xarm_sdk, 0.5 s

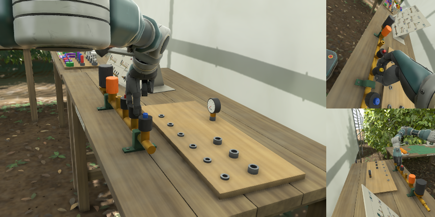R 443 -141 104, -1 0 -100, 28 96 0, 26, tips 14 26 124, 25 66 125, 6 67 125, -10 42 56, -22 42 51. Base. Camera 143 -802 369, 48 81 -34, 87 -49 4
arm.set_servo_cartesian([443.1, -141.5, 103.9, -179.8, -0.5, 163.8])
arm.set_gripper_position(227)
arm.move_thumb(14.1, 25.9, 124.3)
arm.move_index(24.6, 65.6, 125.5)
arm.move_middle(5.8, 67.4, 124.9)
arm.move_ring(-10.0, 42.5, 56.2)
arm.move_little(-21.8, 41.8, 50.9)
base.move(0.0, 0.0, 0.0)

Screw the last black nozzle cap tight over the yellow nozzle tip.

arm.set_servo_cartesian([443.0, -142.2, 103.9, -179.9, -0.7, 179.4])
arm.set_gripper_position(291)
arm.move_thumb(13.6, 21.8, 124.5)
arm.move_index(24.9, 68.7, 125.8)
arm.move_middle(5.8, 71.9, 125.2)
arm.move_ring(-10.1, 42.7, 56.0)
arm.move_little(-21.4, 41.9, 50.8)
base.move(0.0, -0.1, 0.0)
